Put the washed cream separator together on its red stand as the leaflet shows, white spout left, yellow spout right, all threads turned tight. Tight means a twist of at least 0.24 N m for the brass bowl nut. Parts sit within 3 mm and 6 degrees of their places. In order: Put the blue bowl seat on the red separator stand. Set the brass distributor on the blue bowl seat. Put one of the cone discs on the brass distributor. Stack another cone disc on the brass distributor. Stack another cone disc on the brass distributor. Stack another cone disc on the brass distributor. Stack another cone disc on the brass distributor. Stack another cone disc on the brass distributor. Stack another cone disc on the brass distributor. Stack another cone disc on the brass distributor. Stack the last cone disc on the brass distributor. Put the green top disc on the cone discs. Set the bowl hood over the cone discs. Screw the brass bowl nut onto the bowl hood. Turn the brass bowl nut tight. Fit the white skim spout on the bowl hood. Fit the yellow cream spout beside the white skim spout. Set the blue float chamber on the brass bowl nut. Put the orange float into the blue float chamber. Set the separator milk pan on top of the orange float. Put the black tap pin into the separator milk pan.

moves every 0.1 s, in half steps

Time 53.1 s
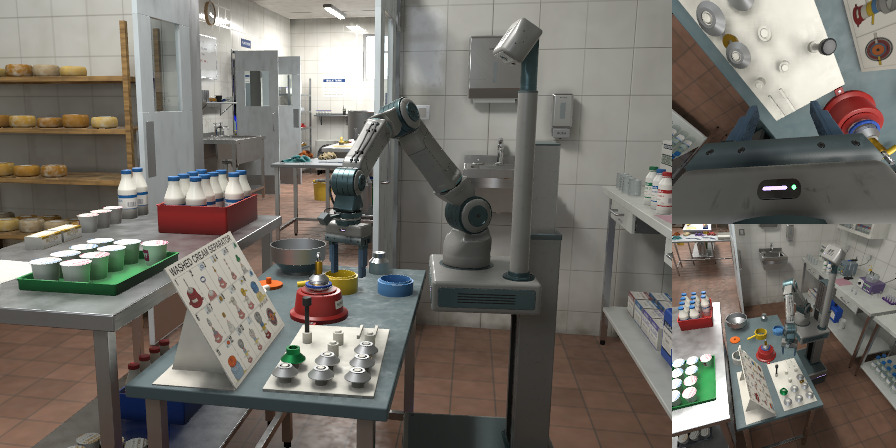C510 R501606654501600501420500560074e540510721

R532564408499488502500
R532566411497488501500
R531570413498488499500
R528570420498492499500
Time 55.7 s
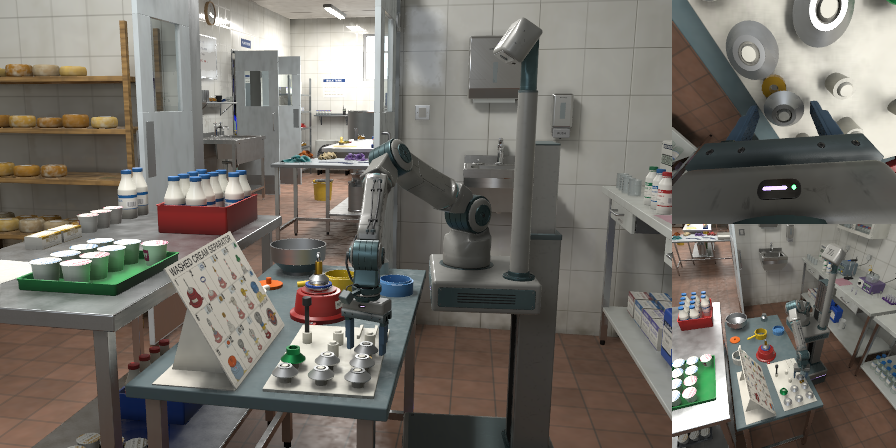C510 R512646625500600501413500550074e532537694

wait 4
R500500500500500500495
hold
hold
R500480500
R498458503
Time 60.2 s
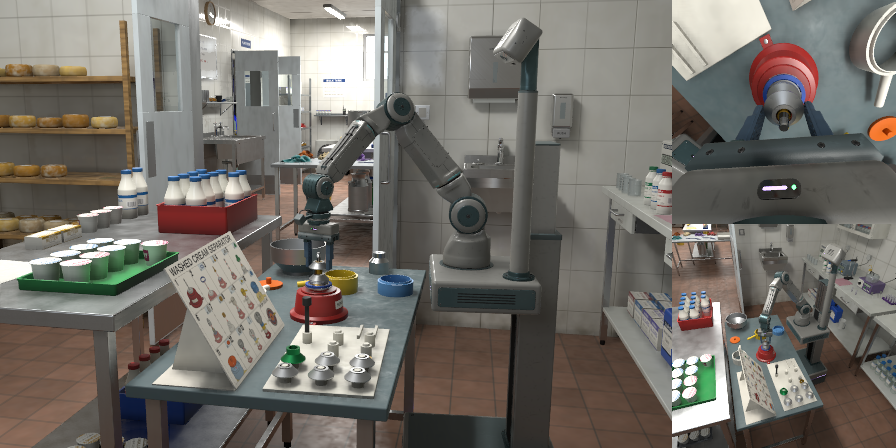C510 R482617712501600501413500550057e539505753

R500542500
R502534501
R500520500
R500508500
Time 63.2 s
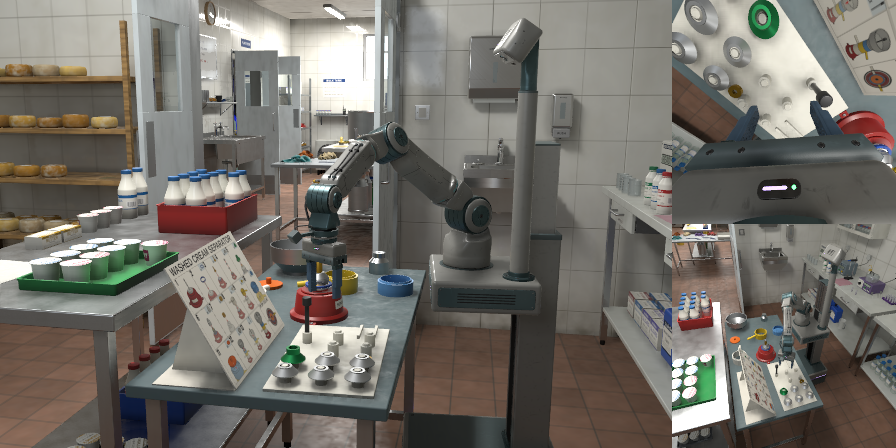C510 R487615635501600501431499572074e531526708

R509520381500514500500
R510530387500512500500
R507548402497510501500
R505564420497508501500
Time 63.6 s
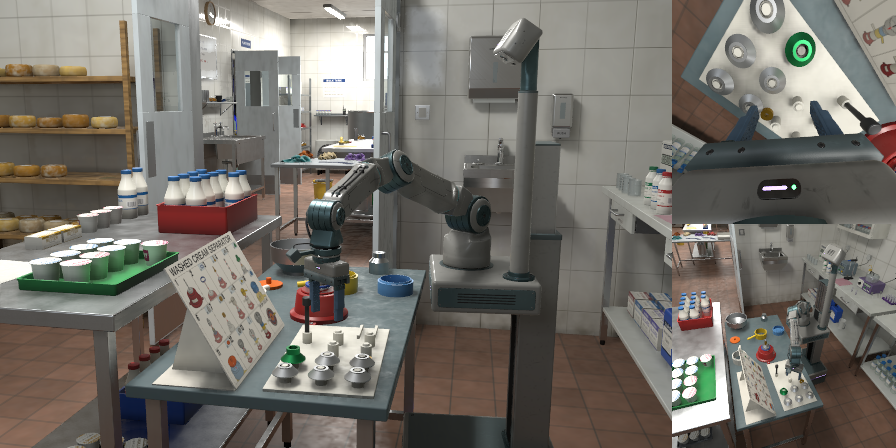C510 R488621615501600502436499577074e533543689

R502568449499506502500
R500560474
R500538493
R498520499
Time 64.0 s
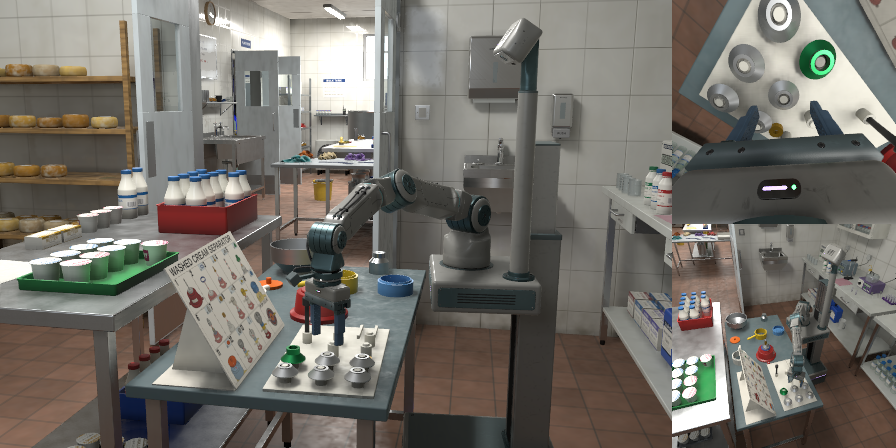C510 R489633608500600501438499579074e534556682

hold
hold
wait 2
R502500501
hold
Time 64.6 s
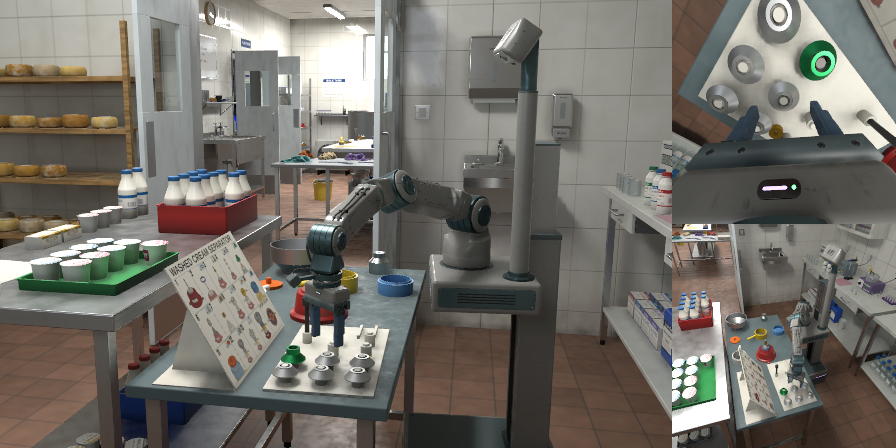C510 R489633608500600501438499579074e534556682

hold
hold
R500520500
R500542500498502499500
R502558501
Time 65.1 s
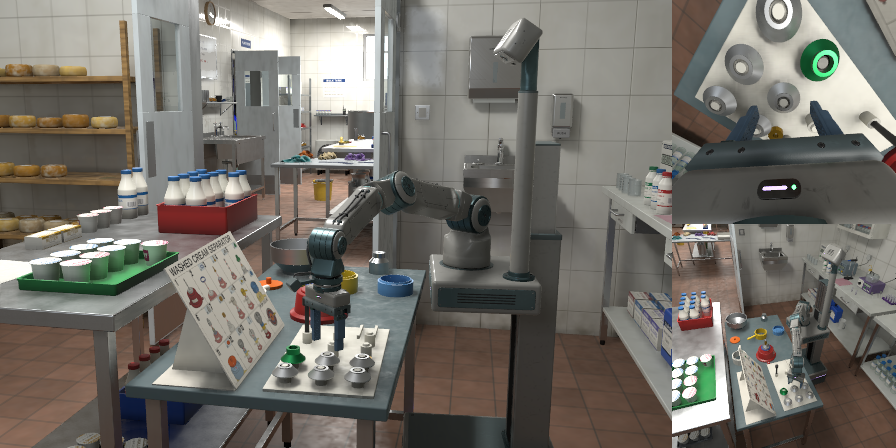C510 R489636609500600501438499579074e533557681

R500554500
R500540500
R500524500
hold
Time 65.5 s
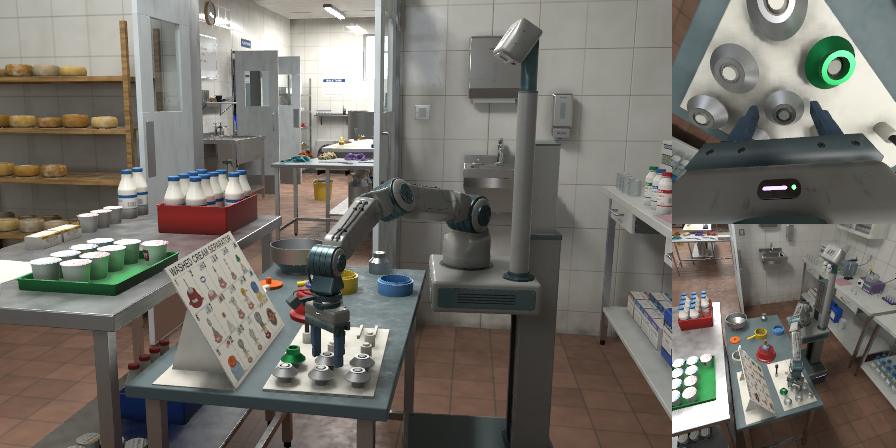C510 R489646608500600501439500579074e532561681

hold
hold
R500500500500500500480
hold
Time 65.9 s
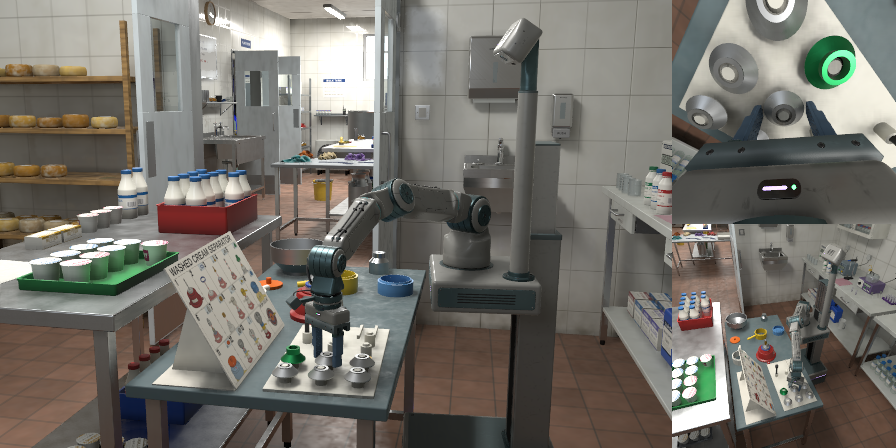C510 R489646609500600501439500579057e532561681

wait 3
R500500500500500500495
hold
hold
R500480500
R501454503
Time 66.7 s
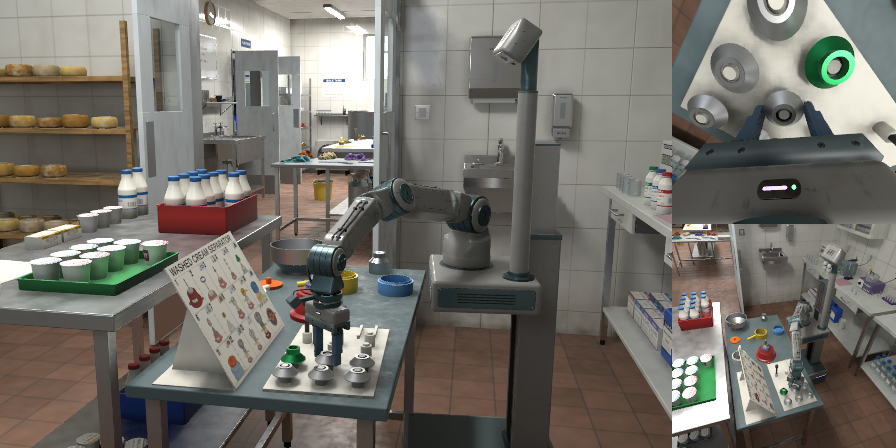C510 R489645609500600501439500579057e532561681

R500422512e496450521
R499404528
R495402552
R494412575
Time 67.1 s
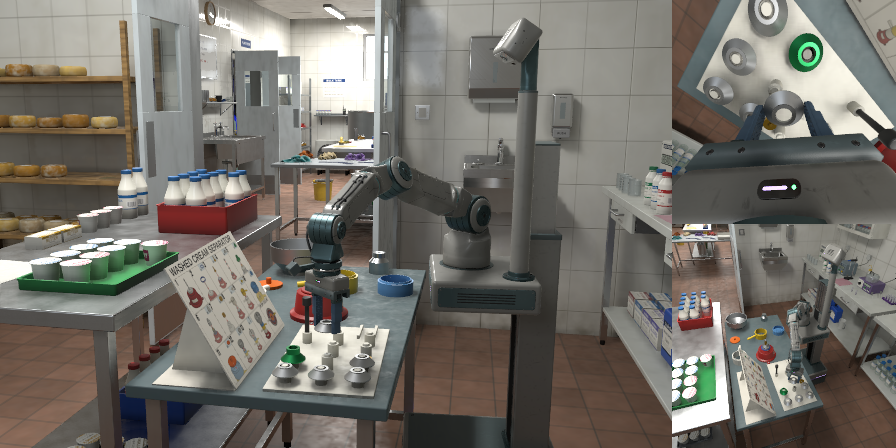C510 R488626615500600500439500579057e532548687

R492430595
R492444607
R493458613
R491464616
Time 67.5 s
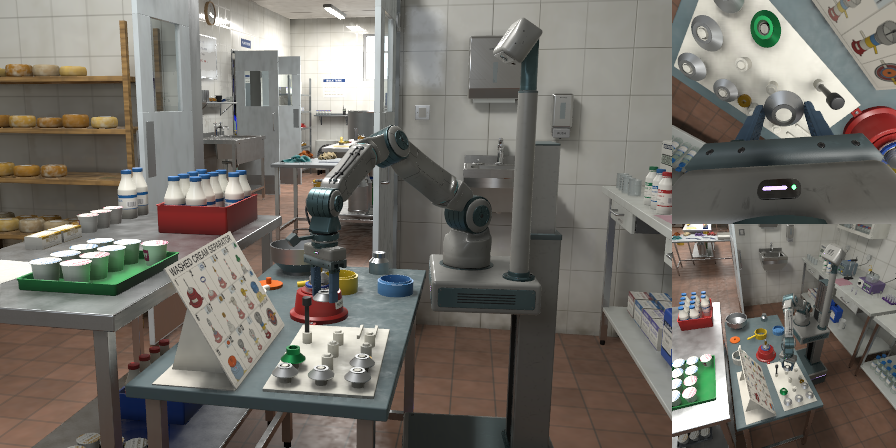C510 R487615636500600500439500579057e531528704

R491470616
R491470616e511440586
R491470616e514446584
R491470616e519448580
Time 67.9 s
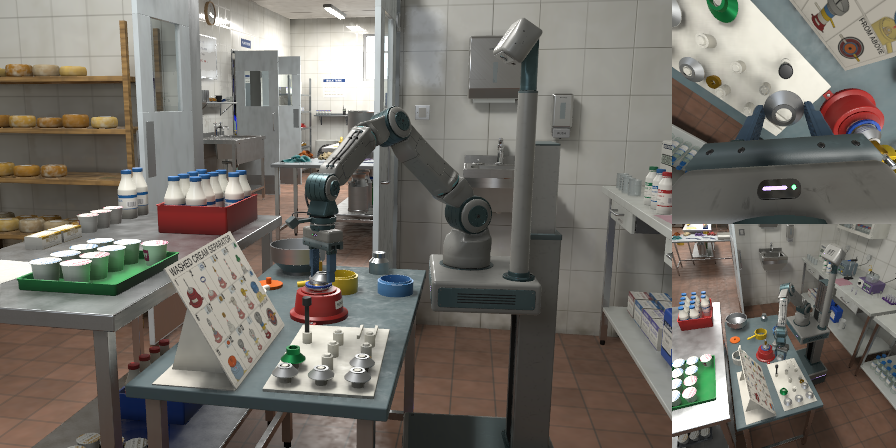C510 R485610657501600500439501579057e534515722

R491470616e525452574
R491470616e530456570
R493472617e534460568
R493470617e537464565
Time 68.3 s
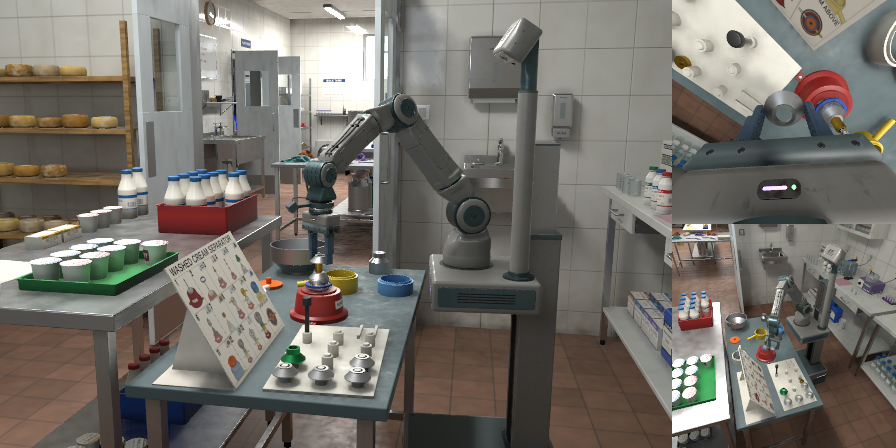C510 R484603683501600499439501579057e540506736

R491472616e537468560
R489476615e536472555
R492492607e527480546
R493508594
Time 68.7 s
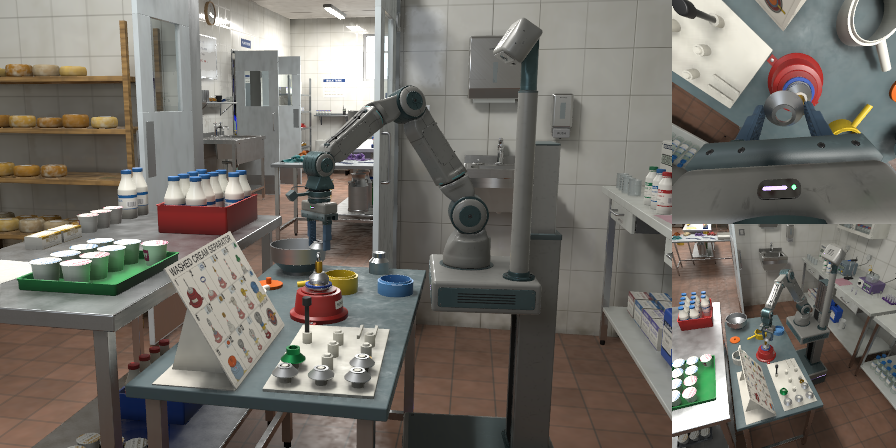C510 R483600705501600499439501579057e547500748

R496526564
R497536537
R498534513
R498522503
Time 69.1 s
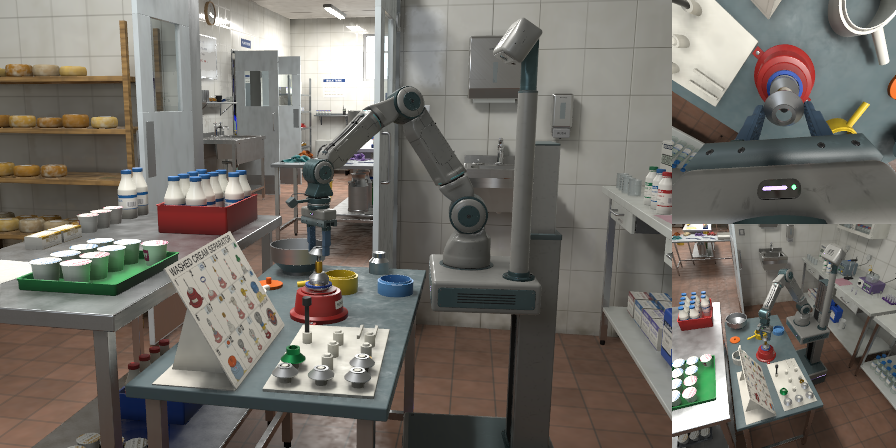C510 R482605712501600500439501579057e547500751

R500508500
hold
hold
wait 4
R500518500
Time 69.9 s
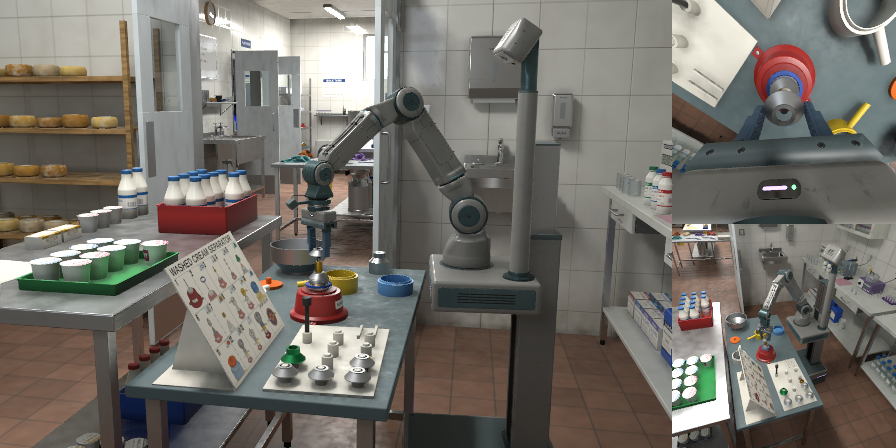C510 R482606712501600500439501579057e546500751

R498534499503500499500
R498542499
R498536499
R501530503
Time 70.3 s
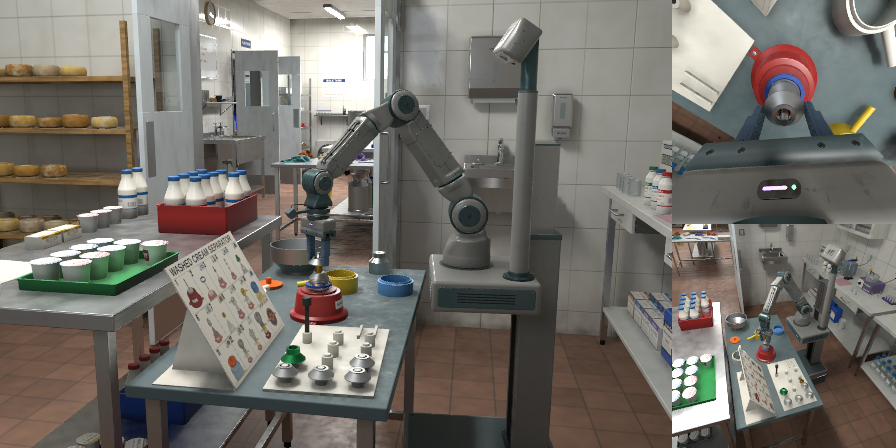C510 R482613712502600501439500579057e542503750

R502528501
R500532500
R500538500
R499532502
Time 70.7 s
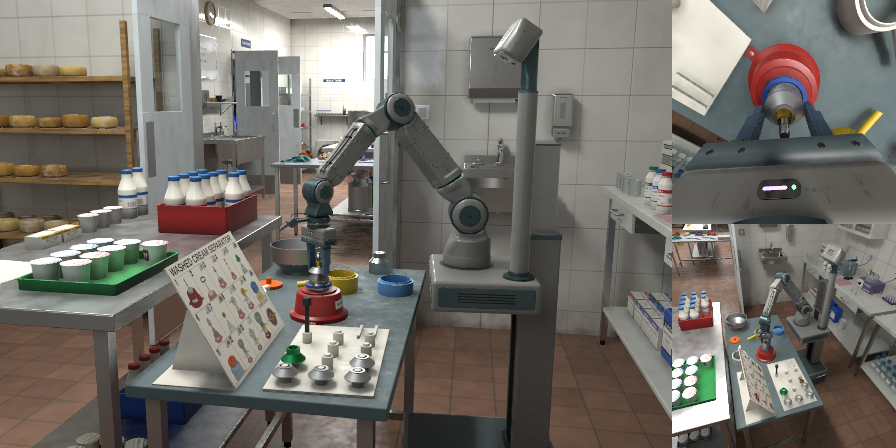C510 R482619712501600501439500579057e539505749

R500520500
hold
hold
hold
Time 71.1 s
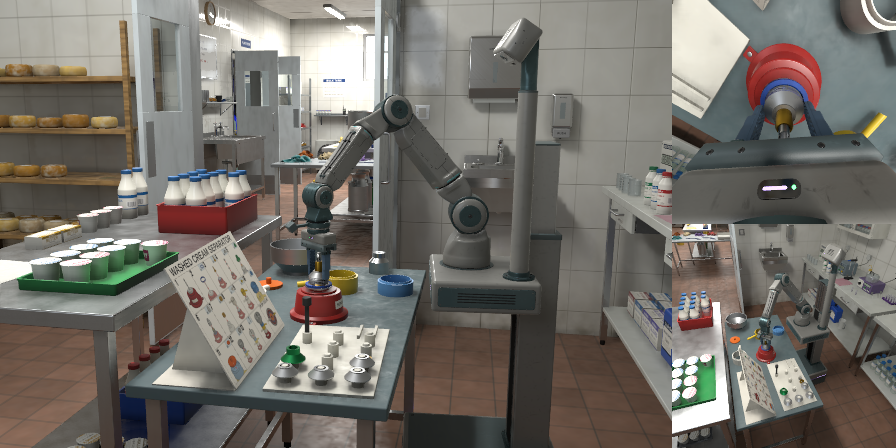C510 R482623712501600501439500579057e538506749

R500500500498500499517
hold
hold
hold
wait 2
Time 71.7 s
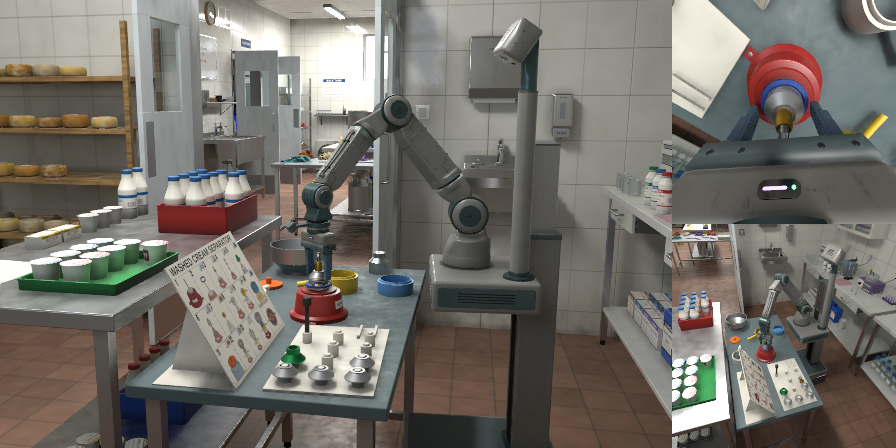C510 R482623712502600500439501579074e538506749

R500480500
R500456500
R502422494
R504404486
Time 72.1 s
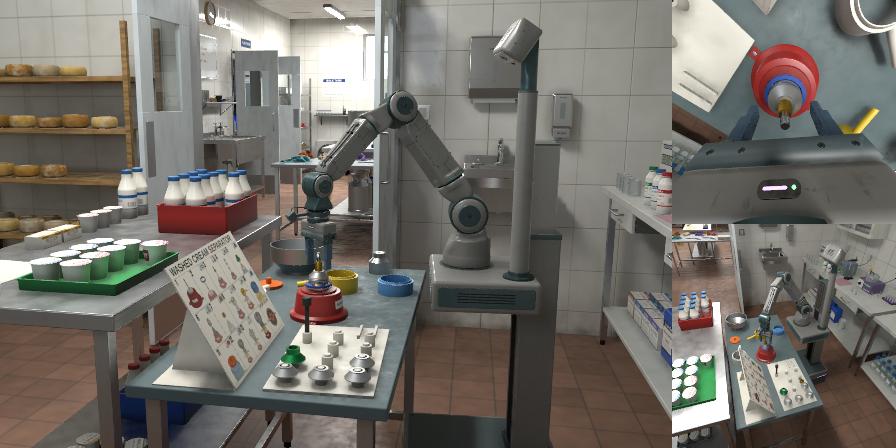C510 R482612711502600500439501579074e542503750

R510402463502498501500
R516418439
R522446412500496500500
R528470396
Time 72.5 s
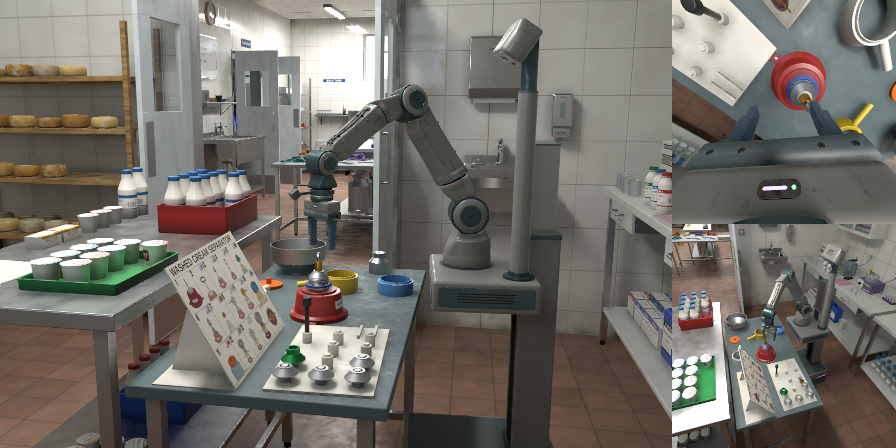C510 R485598698501600500437500578074e549499746

R530492388500496500500
R530506386500496500500
R530518386500496500500e469526449
R530524386500496500500
